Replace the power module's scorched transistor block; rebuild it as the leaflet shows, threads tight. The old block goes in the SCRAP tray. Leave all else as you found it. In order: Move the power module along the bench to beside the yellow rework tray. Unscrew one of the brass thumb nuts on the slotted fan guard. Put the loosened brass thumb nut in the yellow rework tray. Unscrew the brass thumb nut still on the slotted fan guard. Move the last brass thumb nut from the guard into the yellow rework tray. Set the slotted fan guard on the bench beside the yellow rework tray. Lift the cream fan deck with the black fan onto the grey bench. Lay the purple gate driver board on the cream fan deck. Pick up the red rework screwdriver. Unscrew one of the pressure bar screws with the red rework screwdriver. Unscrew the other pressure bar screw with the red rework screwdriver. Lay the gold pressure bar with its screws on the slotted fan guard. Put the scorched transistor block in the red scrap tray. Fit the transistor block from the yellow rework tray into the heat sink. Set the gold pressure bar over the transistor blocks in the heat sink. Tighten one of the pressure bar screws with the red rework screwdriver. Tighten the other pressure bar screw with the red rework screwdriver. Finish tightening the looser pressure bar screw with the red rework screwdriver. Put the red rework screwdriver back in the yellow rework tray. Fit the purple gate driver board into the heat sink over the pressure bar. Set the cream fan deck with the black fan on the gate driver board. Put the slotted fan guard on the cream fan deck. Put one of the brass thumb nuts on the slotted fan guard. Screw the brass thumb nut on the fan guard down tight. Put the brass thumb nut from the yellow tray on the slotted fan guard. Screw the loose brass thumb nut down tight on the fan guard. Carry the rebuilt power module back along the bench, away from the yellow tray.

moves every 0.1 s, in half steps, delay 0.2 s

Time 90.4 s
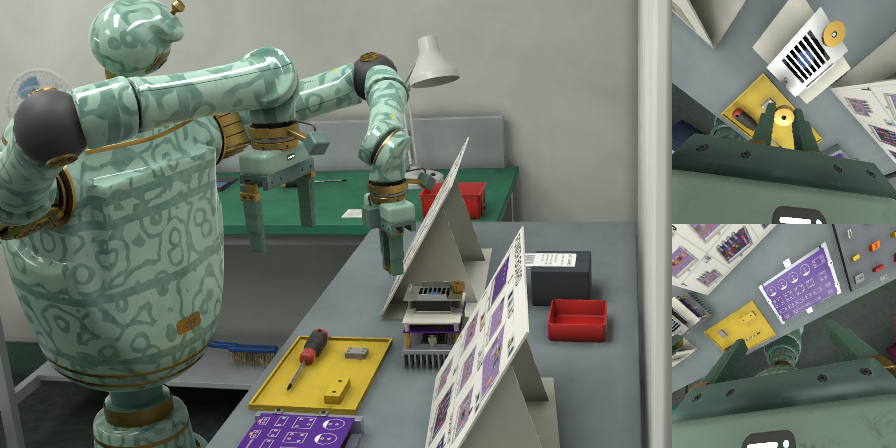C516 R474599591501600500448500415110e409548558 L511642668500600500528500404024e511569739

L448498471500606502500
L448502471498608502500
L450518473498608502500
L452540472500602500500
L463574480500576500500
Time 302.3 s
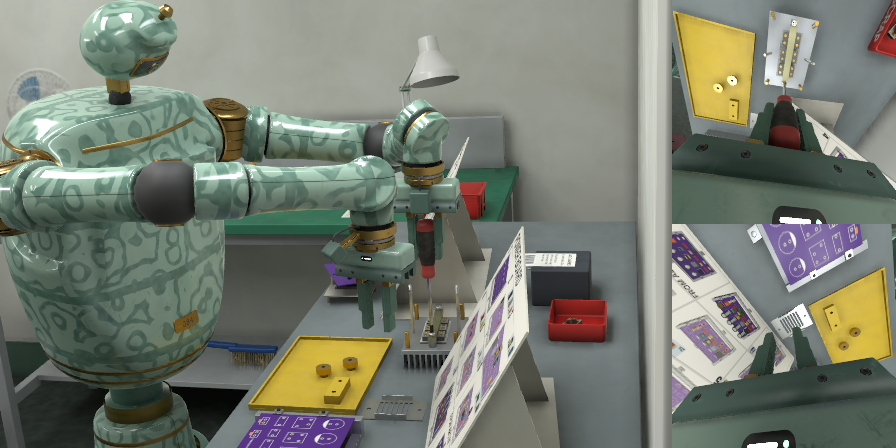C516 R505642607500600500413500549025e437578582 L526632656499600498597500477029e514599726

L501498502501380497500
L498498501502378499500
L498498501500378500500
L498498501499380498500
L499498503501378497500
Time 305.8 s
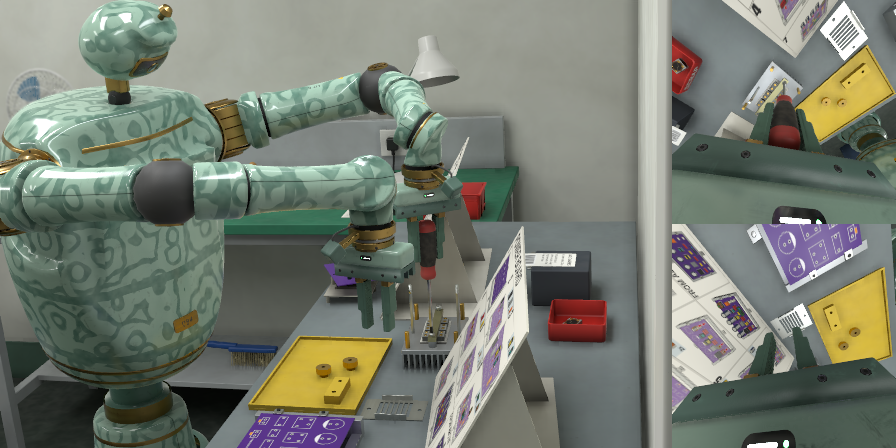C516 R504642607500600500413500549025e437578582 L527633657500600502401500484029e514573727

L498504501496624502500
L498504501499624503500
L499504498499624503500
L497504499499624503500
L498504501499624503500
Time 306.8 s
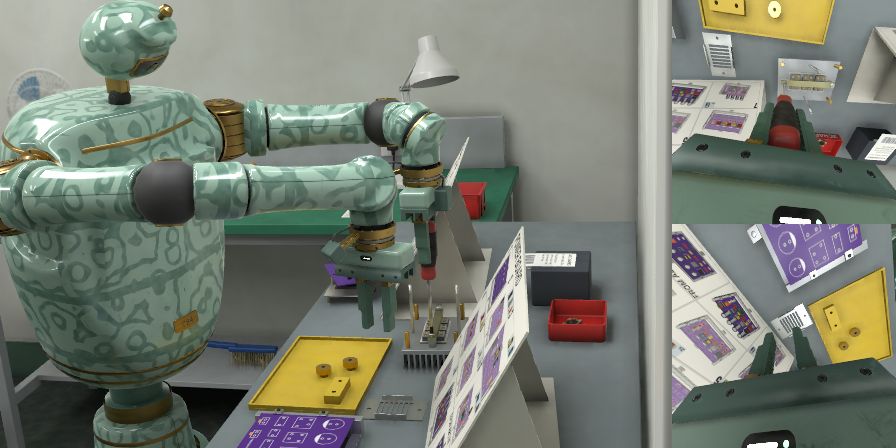C516 R504642607500600500413500549025e437578582 L527633656502600499546500589029e515589728

L498504501499624503500
L498504501501618502500
L498502501501606502500
L498494501500562500500
L499486503498510501500
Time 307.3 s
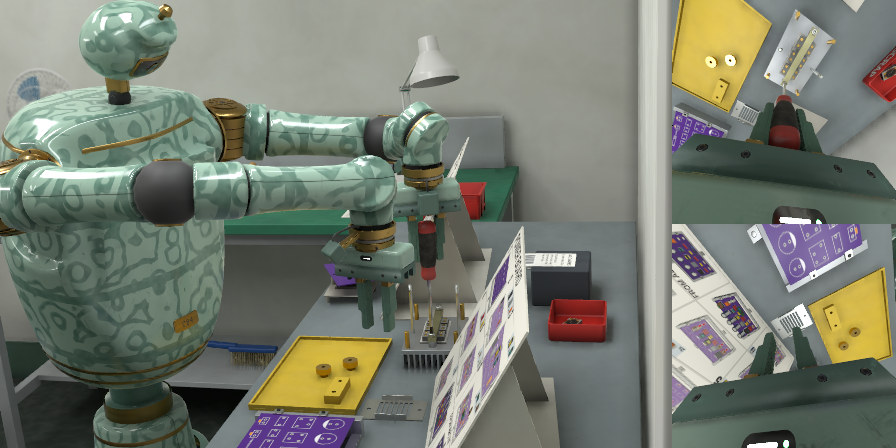C516 R504642607500600500413500549025e437578582 L526633656500600498600500501029e514597726

L499486503500450500500
L498492501502406499500
L500498500501384497500
L500498500499380498500
L499498503499378498500
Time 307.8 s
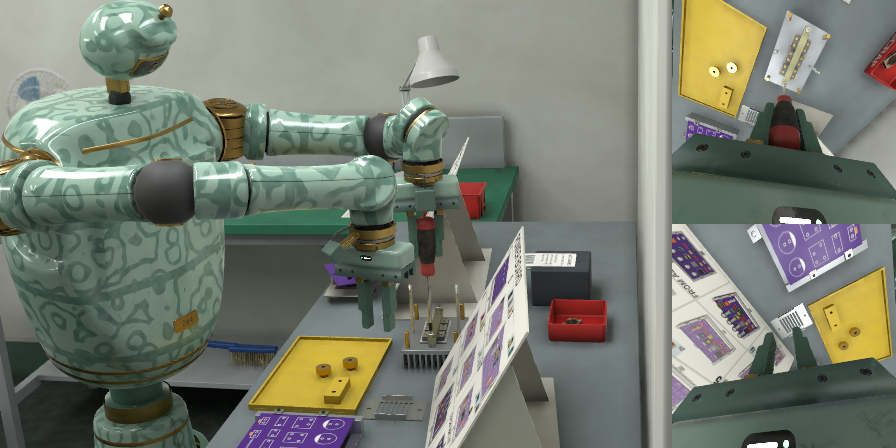C516 R504642607500600500413500549025e437578583 L526632656500600499600501509029e515595727

L499498503500380500500
L498498501502380499500
L500498500502378499500
L498498501501378497500
L498498501501380497500
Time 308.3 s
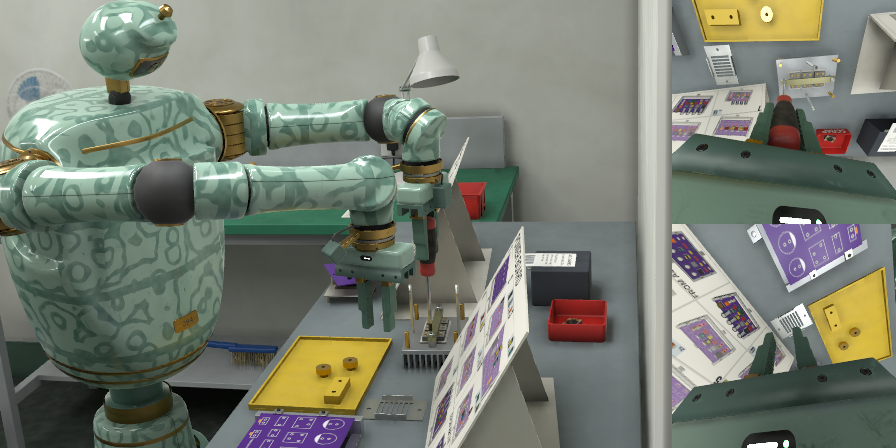C516 R504642607500600500413500549025e437578582 L527632656501600499538500593029e515586728

L498496501500380500500
L498496501500378500500
L498498501502378499500
L498498501502378499500
L498498501501378497500
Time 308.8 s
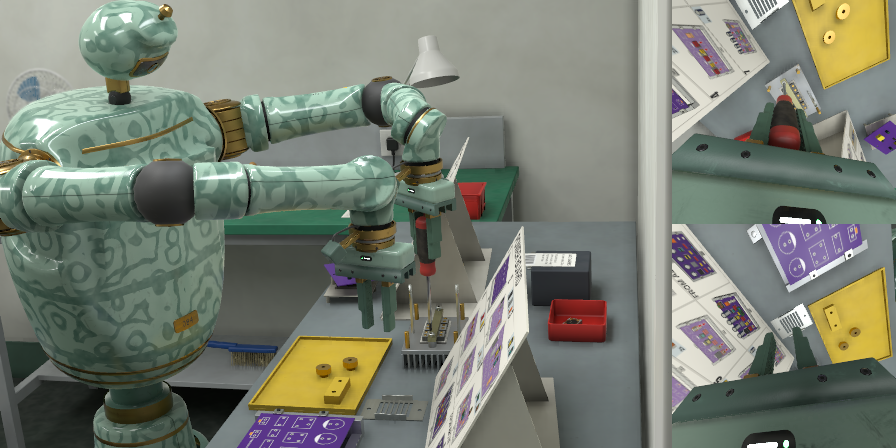C516 R504642607500600500413500549025e437578583 L527632657501600501434500575029e515578728

L498498501501378497500
L498498501500380500500
L498498501500378500500
L498498501500378500500
L497498499502380499500
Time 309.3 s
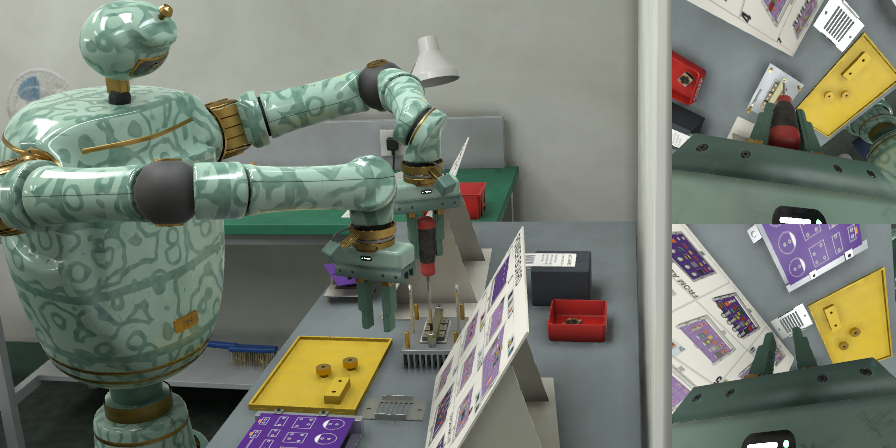C516 R504642607500600500413500549025e437578583 L526632657500600502403500475029e514570727

L497498499501386497500
L498498501501398497500
L498506501500432500500
L498512501
L500512500500510500500
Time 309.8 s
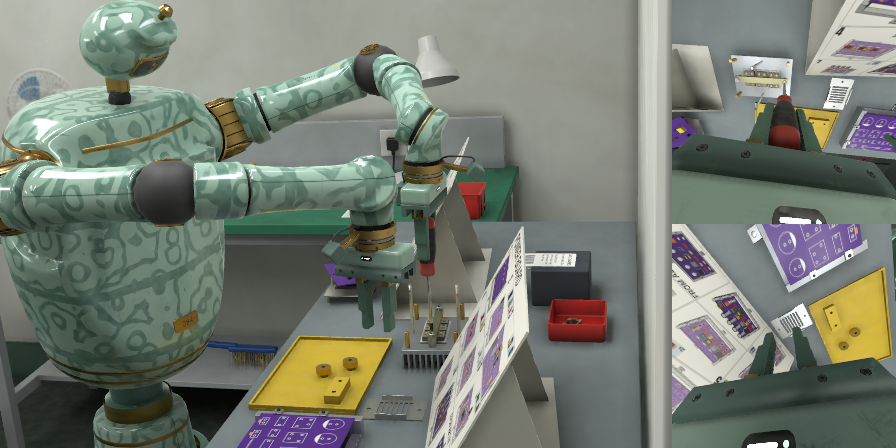C516 R504642607500600500413500549025e437578582 L526632657499600501472501404029e512563726

L498506501500530500500
L498502501500524500500
hold
hold
L498502501498538501500
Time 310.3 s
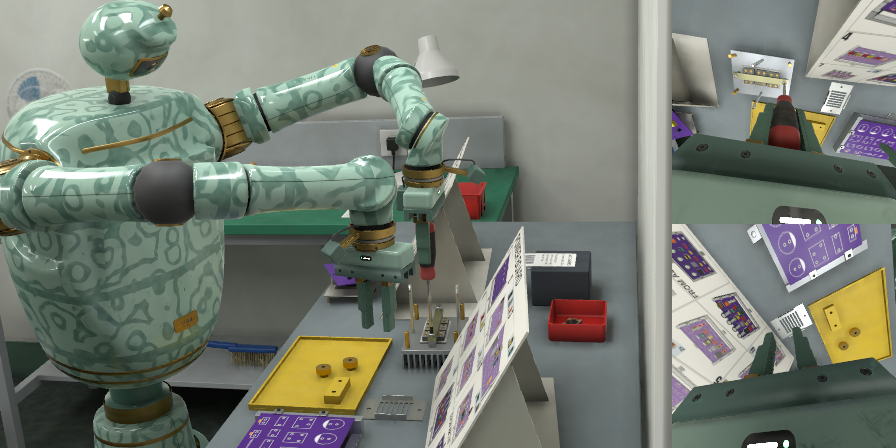C516 R504642607500600500413500549025e437578582 L526633657499600501471500404029e513564726

L498504501498578501500
L501504502498604501500
L500504500499614503500
L500504500499620503500
L500504500498622501500e504526505
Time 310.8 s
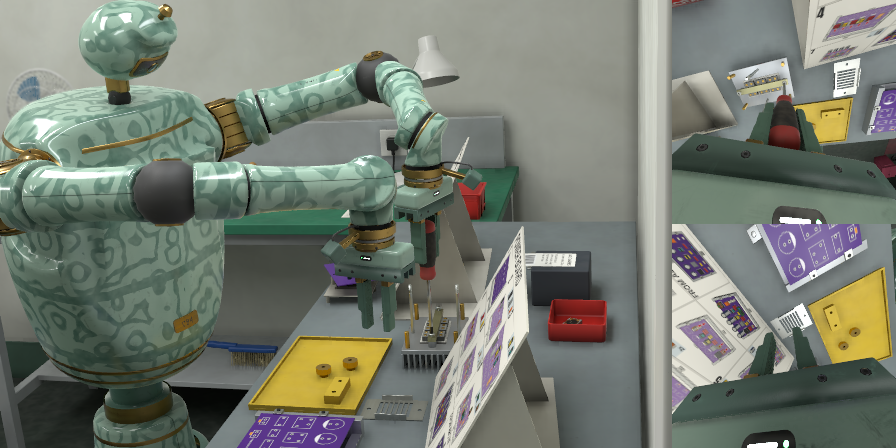C516 R504642607500600500413500549025e437578582 L526633657499600501432500427029e513568726

L498504501498622501500
L500504500498622501500
L500504500499622503500
L500504500499622503500
L498504501498622501500
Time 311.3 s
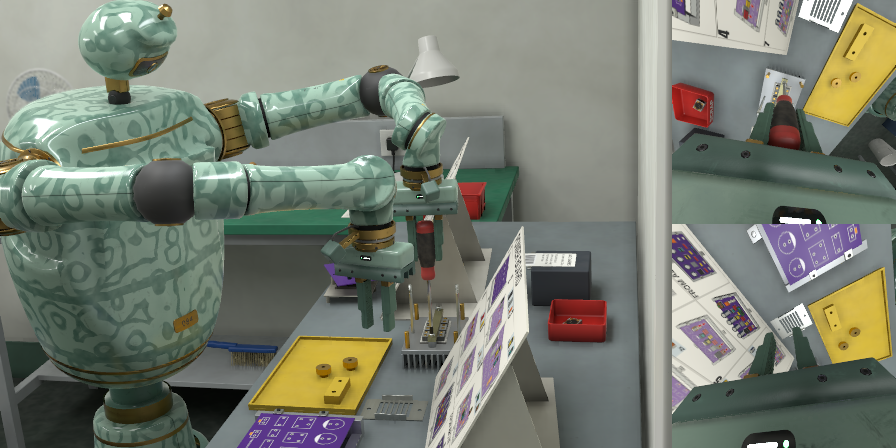C516 R504642607500600500413500549025e437578582 L526633657501600502403501525029e515574727

L498504501498622501500
L499504498499622503500
L499504498499622503500
L497504499499620503500
L498504501499620503500
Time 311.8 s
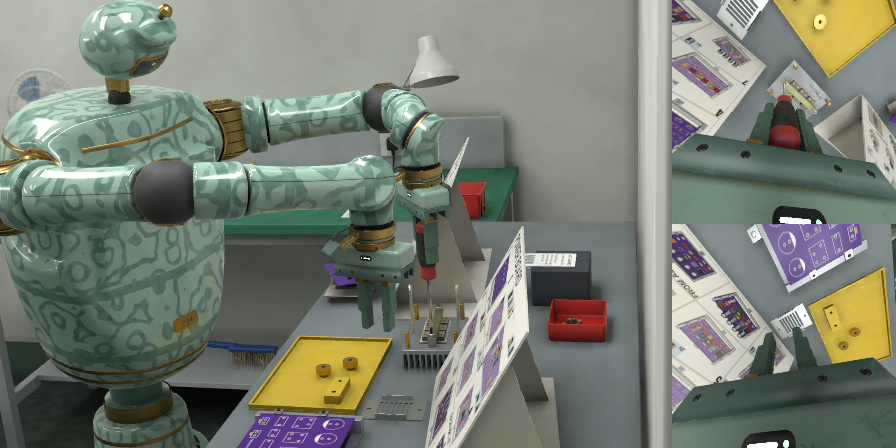C516 R504642607500600500413500549025e437578582 L527633656502600500478500597029e515583728

L498504501499622503500
L498504501499622503500
L498504501499622503500
L498504501499622503500
L498504501499620503500
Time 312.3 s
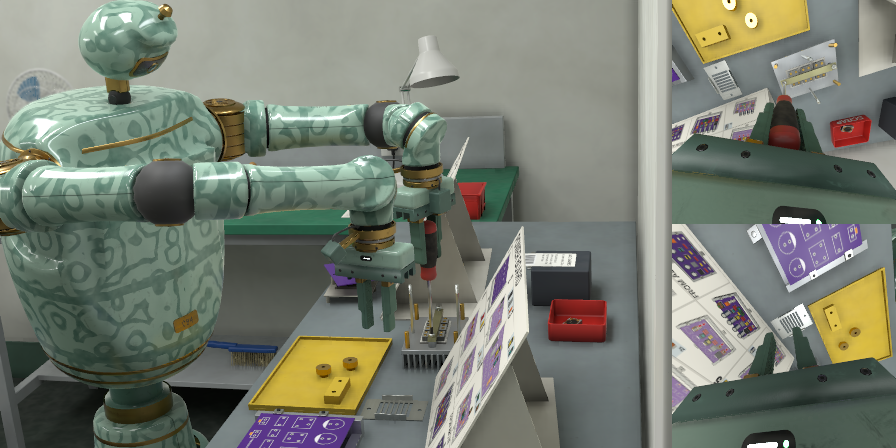C516 R504642607500600500413500549025e437578582 L527633656501600499575500566029e515591728

L498502501499612503500
L498494501500576500500
L498486501
L498486501500470500500
L498494501500420500500
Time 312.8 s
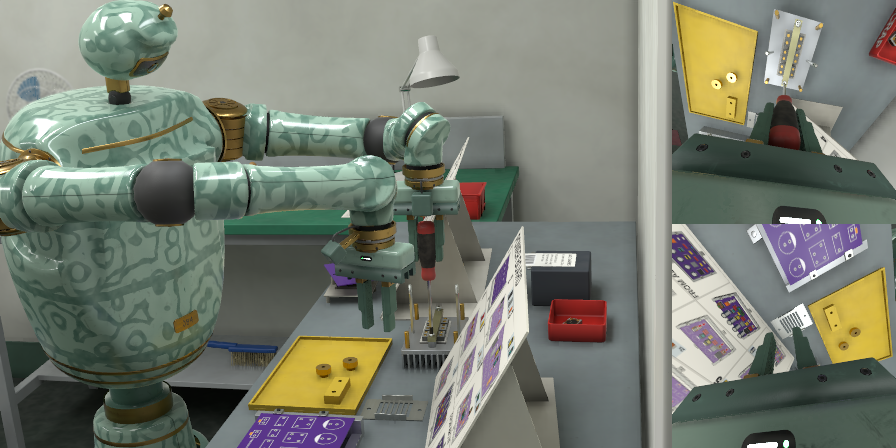C516 R505642607500600500413500549025e437578582 L526633656499600498597500477029e514597726

L500498500499392498500
L501498502501384497500
L499496503502382499500
L498498501500380500500
L498498501499382498500
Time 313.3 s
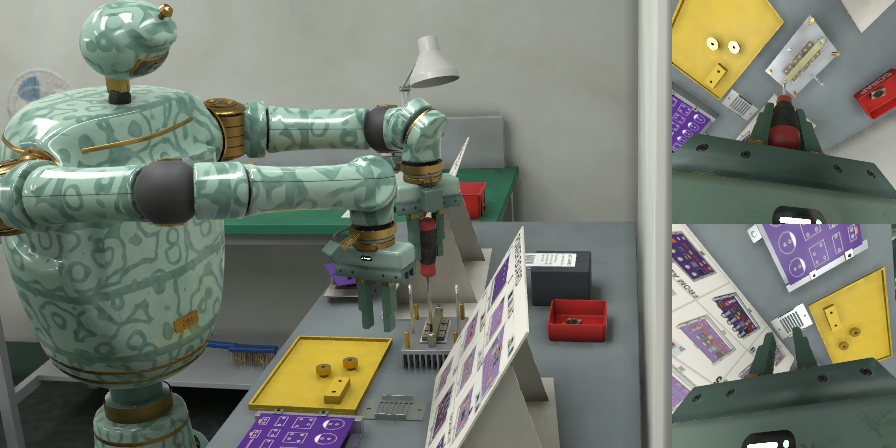C516 R505642607500600500413500549025e437578583 L527632656501600498591500542029e515591728

L499498503501382497500
L499498503502382499500
L498498501500380500500
L498498501500380500500
L498498501502380499500
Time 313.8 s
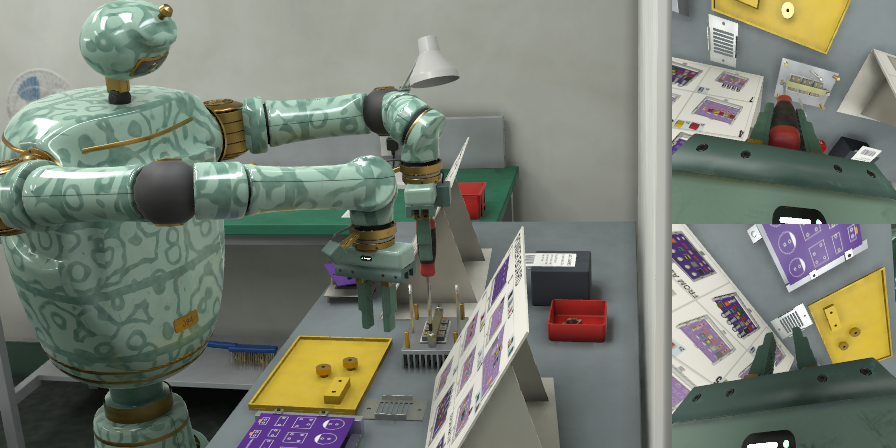C516 R504642607500600500413500549025e437578583 L526632657502600500506500600029e515583729

L498498501502380499500
L498498501502382499500
L498496501502396499500
L498496501502416499500
L498498501499450498500
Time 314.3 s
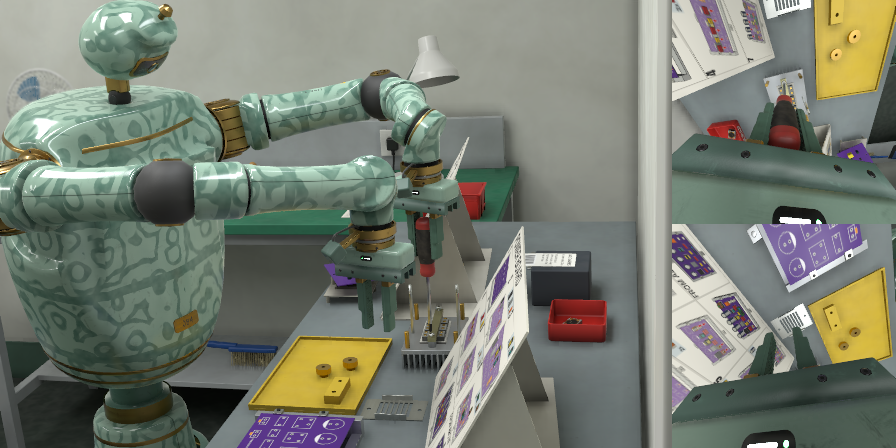C516 R504642607500600500413500549025e437578583 L526632657501600501415500552029e515575728

hold
hold
L500498500501500502500
hold
L498498501500500500500
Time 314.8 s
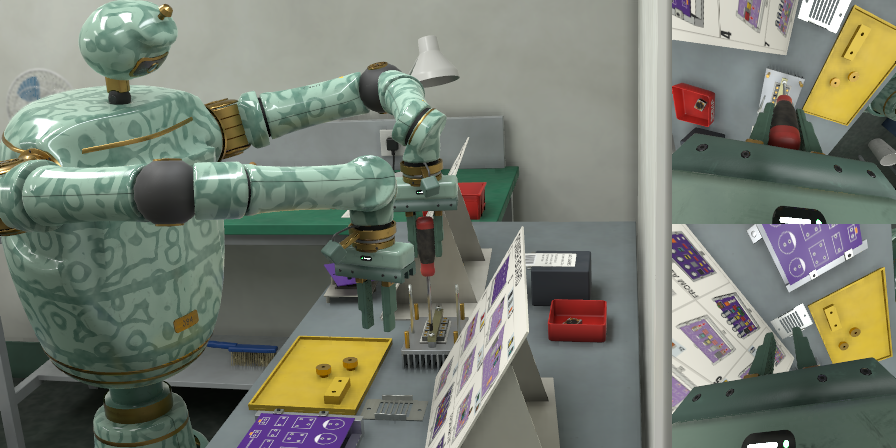C516 R504642607500600500413500549025e437578583 L526632657501600501401501515029e514572728

hold
hold
L500504500
L500508500
L500510500500504500500
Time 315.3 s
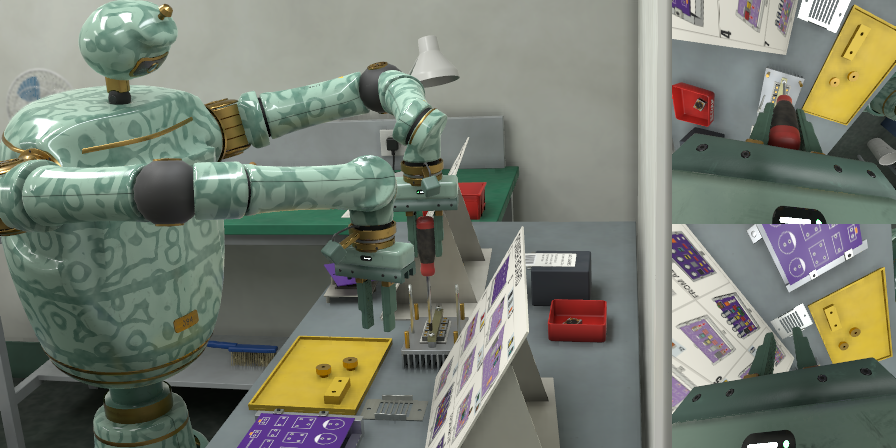C516 R504642607500600500413500549025e437578583 L526632657500600502401500514029e514572727

L500508500500510500500
L500506500500518500500
L500504500500526500500
L498504501500520500500
hold
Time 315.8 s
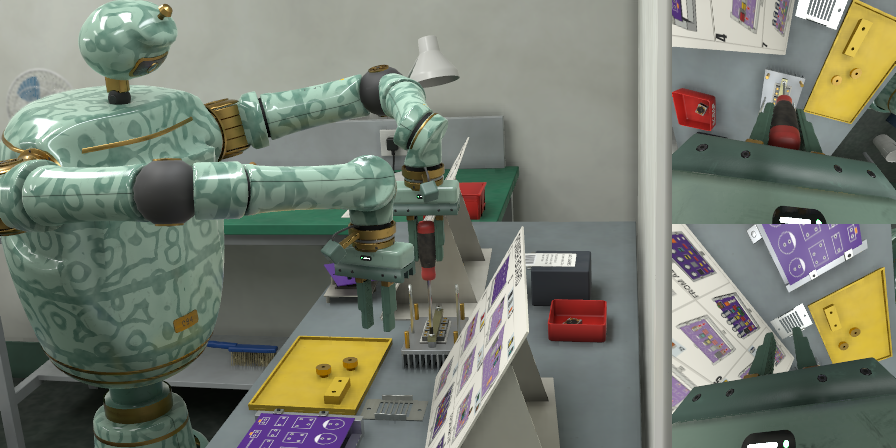C516 R504642607500600500413500549025e437578583 L527634657500600502402500521029e514574727

hold
hold
L500504500500536500500
L500504500498574501500
L500504500499600503500
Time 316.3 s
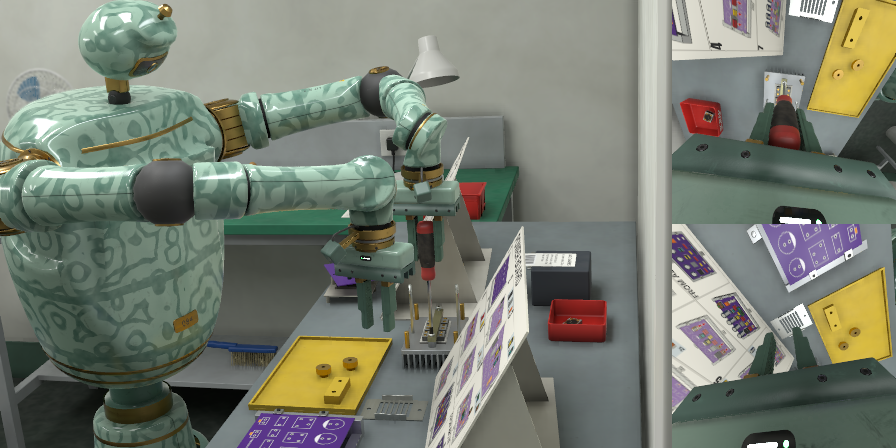C516 R504642607500600500413500549025e437578583 L527634657501600502405500530029e515574727

L500504500499612503500
L498504501498618501500
L498504501498618501500
L498504501499618503500
L500504500499616503500
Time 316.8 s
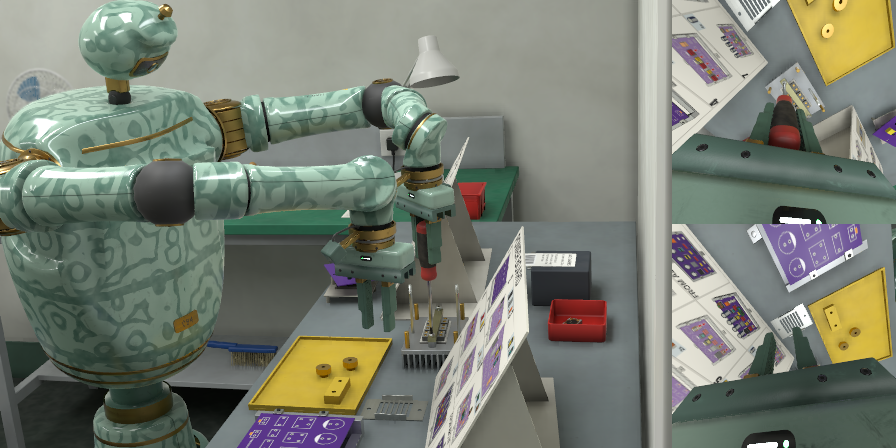C516 R504642607500600500413500549025e437578582 L527634656502600501460500592029e515581728

L498504501499604503500
L498504501498584501500
L498504501500552500500
hold
hold
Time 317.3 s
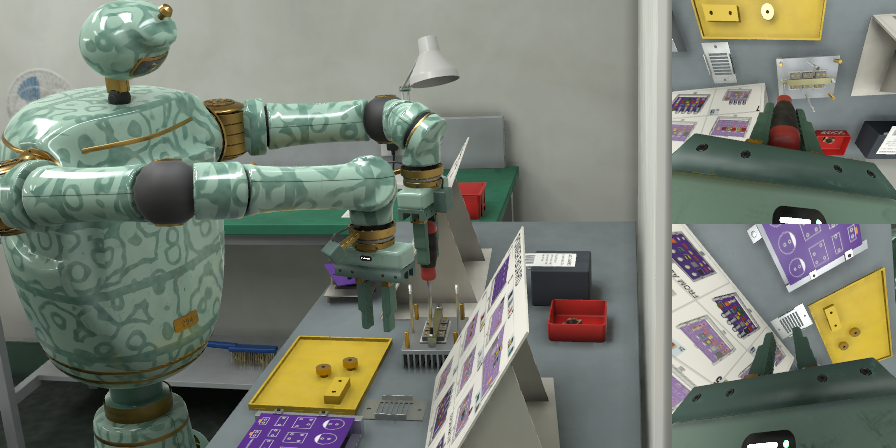C516 R504642607500600500413500549025e437578582 L527634656502600499551500586029e515588728

hold
L500486500500494500500
L501470502500486500500
L500454504500474500500
L499452512501458502500
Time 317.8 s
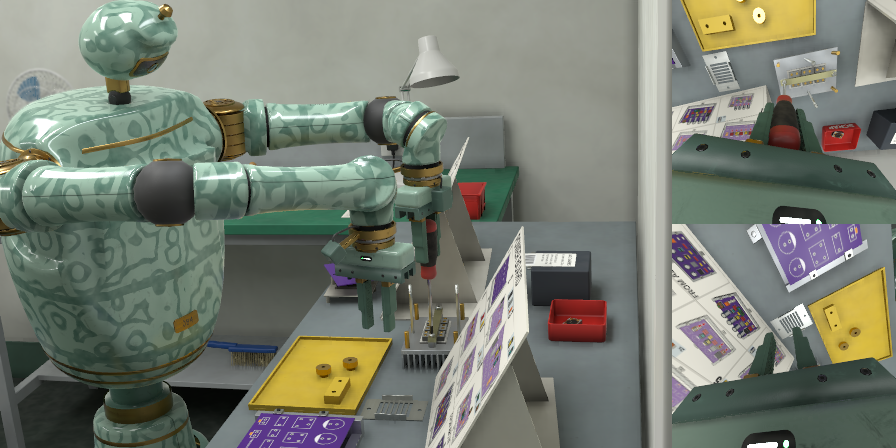C516 R505642607500600500413500549025e437578583 L527632656501600499556500583029e515588728

L501466520501428502500
L504484527500402500500
L506494530500388500500
L504494531501386502500
L504494531501386502500
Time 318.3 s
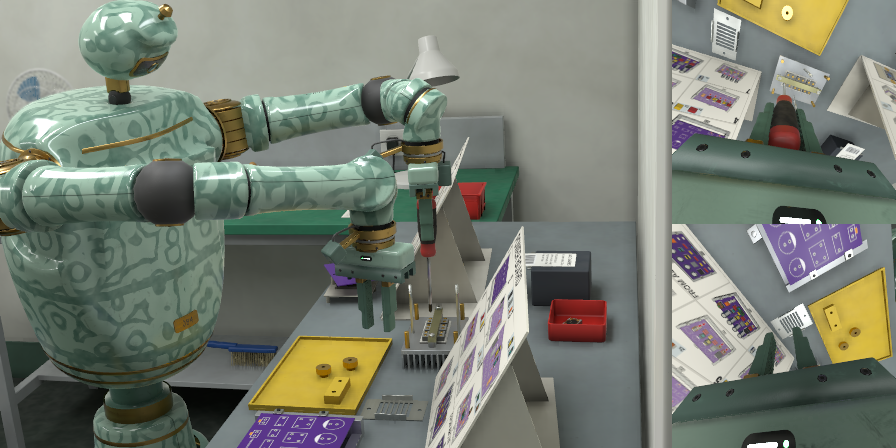C516 R505642607500600500413500549025e437578583 L528624661501600499499501600029e515579732

L504494531500386500500
L503496530500386500500
Re500500500 L503496530501386502500e490468525
L504494531503384501500
L504494531503384501500
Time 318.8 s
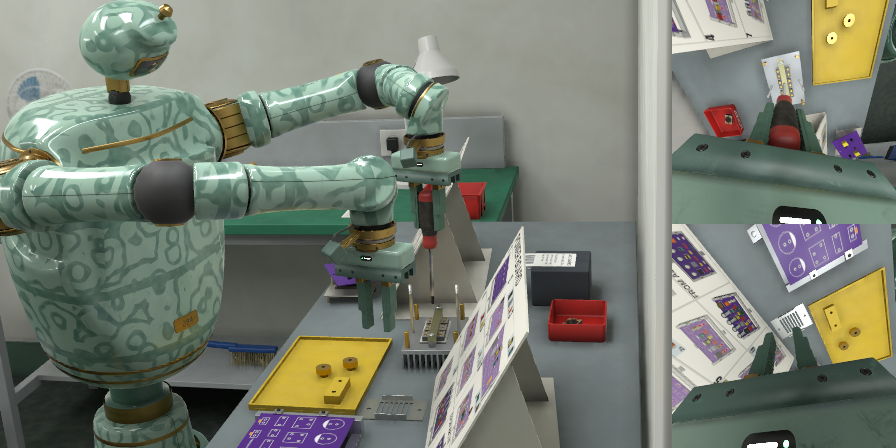C516 R504642607500600500413500549025e437578582 L529624669500600499413501549029e512572739

L501494530503386501500
L504494531503386501500
L504494531503386501500
L504496531502386499500
L503496530502384499500
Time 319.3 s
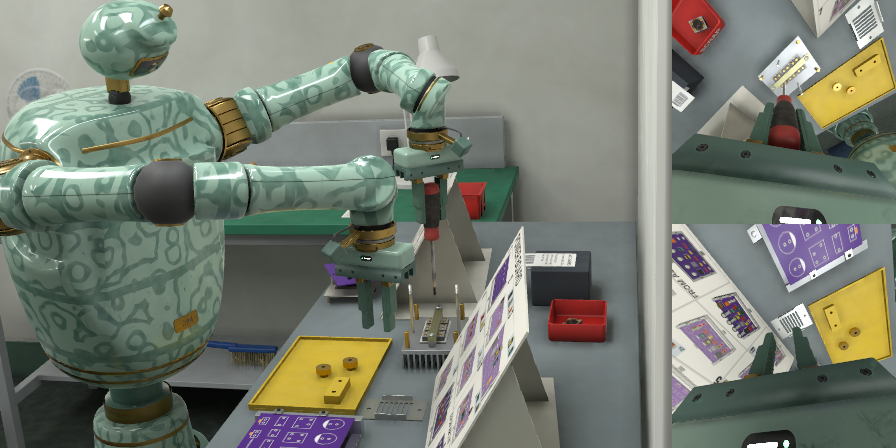C516 R504642607500600500413500549025e437578583 L530622677499600500414499450029e509565746

L503494530503388501500
L504496527503398501500
L502502523502414499500e493500517
L500516513502448499500
L498526505500478500500
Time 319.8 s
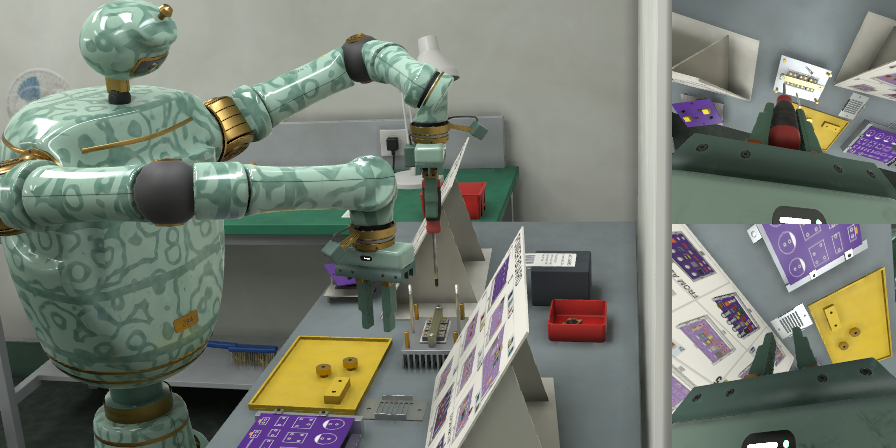C516 R504642607500600500413500549025e437578583 L532622684498600500494500400029e506561751

L498520501
hold
hold
L500498500
L500498500
hold
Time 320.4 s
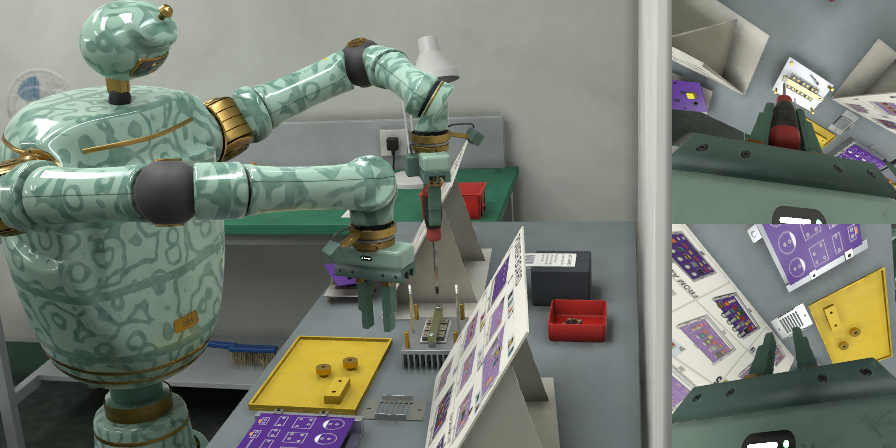C516 R504642607500600500413500549025e437578582 L532626686498600500510500401029e506563753

hold
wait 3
L499498498
hold
hold
hold
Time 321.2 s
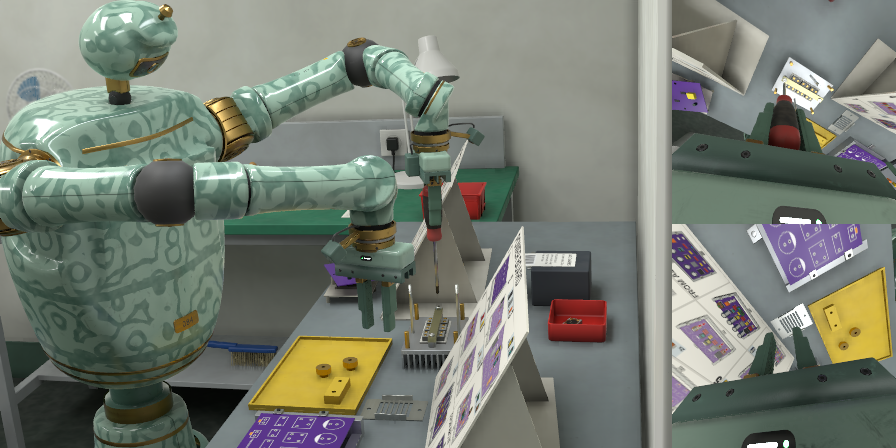C516 R504642607500600500413500549025e437578582 L532626685498600500510500401029e506563753

L500520500500506500500
L500538500501512502500
L500538500501510502500
L499524498500508500500
L500510500499518498500
L498506501500530500500
